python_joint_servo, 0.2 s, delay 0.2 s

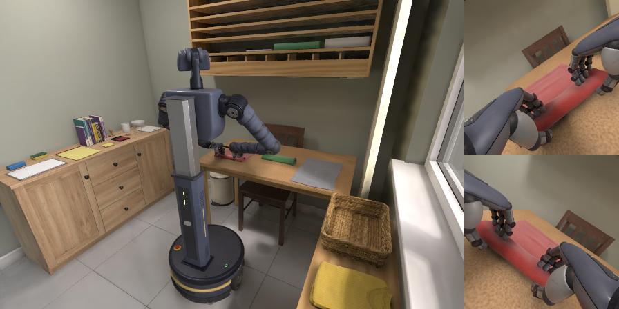R joints 26 35 -82 109 -24 -61 92, 432 -45 70, 28 19 -94, 95 9 30, 31, tips 15 25 124, 21 71 125, 4 71 125, -13 72 122, -28 74 109. L joints 46 44 -102 110 -23 -49 105, 443 84 71, 24 -23 -94, -92 25 -30, 33, tips 15 -23 125, 21 -71 125, 4 -72 125, -13 -72 122, -28 -74 110. Torso joints 763. Base. Camera -1065 -738 788, 83 40 -39, 42 -91 -3
right.servo_j([0.462, 0.606, -1.429, 1.907, -0.420, -1.064, 1.613])
right.gripper.move(0.031)
right.move_thumb(0.015, 0.025, 0.124)
right.move_index(0.021, 0.071, 0.125)
right.move_middle(0.004, 0.071, 0.125)
right.move_ring(-0.013, 0.072, 0.122)
right.move_little(-0.028, 0.074, 0.109)
left.servo_j([0.799, 0.764, -1.780, 1.912, -0.393, -0.862, 1.825])
left.gripper.move(0.033)
left.move_thumb(0.015, -0.023, 0.125)
left.move_index(0.021, -0.071, 0.125)
left.move_middle(0.004, -0.072, 0.125)
left.move_ring(-0.013, -0.072, 0.122)
left.move_little(-0.028, -0.074, 0.110)
torso.move(0.763)
base.move(0.000, 0.000, 0.000)

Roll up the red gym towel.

right.servo_j([0.443, 0.596, -1.432, 1.878, -0.489, -1.053, 1.640])
right.gripper.move(0.034)
right.move_thumb(0.015, 0.022, 0.125)
right.move_middle(0.004, 0.072, 0.125)
right.move_little(-0.028, 0.073, 0.109)
left.servo_j([0.763, 0.755, -1.768, 1.882, -0.473, -0.858, 1.861])
left.gripper.move(0.034)
